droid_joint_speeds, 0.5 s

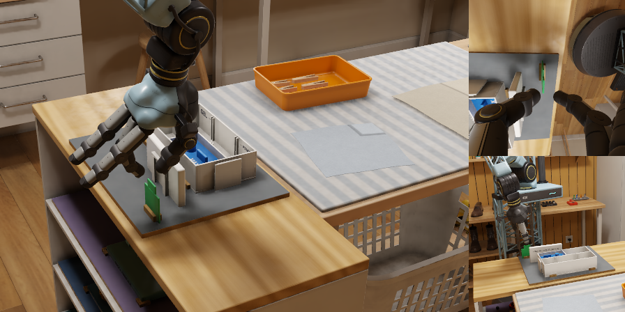R joints 66 47 46 109 -29 48 -169, 586 -260 118, -4 23 -97, -96 26 10, 20, tips 0 -23 176, 30 122 159, 0 21 178, -30 121 160. Torso joints 570. Camera -104 -1151 755, 62 62 -48, 72 -70 2

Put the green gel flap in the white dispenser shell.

[0.02, 0.05, 0.03, -0.01, -0.07, 0.00, 0.04, 0.87, 0.000, 0.000, 0.000, 0.000, 0.000, 0.000, 0.000, 0.000, 0.000, 0.000, -0.002, 0.002, 0.001]
